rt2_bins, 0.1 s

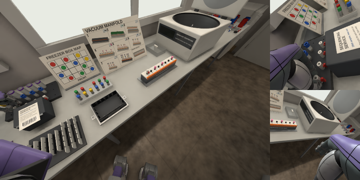R 358 -352 1114, 0 0 -100, 100 0 0, 96, tips 15 -12 123, 21 106 124, 4 106 125, -13 107 122. L 239 667 813, 0 0 -100, -96 27 0, 2, tips 15 -35 124, 16 -60 125, 7 -44 73, -10 -40 65. Base. Head 12 54. Camera 174 15 1244, 57 12 -81, 21 -98 0

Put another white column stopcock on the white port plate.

0 128 128 128 128 128 128 0 128 128 128 128 128 128 128 128 128 128 128 128 131 124 146 128 128 128 255 128 128 127 128 128 128 128 128 128 128 128 127 128 128 128 128 128
